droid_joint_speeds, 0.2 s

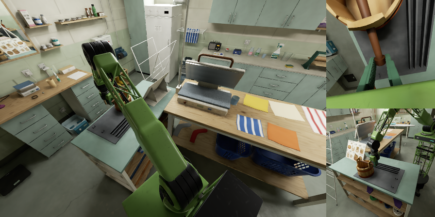R joints 2 58 82 0 40 65, 1002 -31 169, 0 0 -100, -92 -39 0, 25. Torso joints 887. Base. Camera 2 141 952, 54 -47 -70, -66 -75 0

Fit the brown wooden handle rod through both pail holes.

[0.11, 0.06, -0.16, 0.00, 0.10, -0.11, 0.99, 0.000, 0.000, 0.000, 0.00]
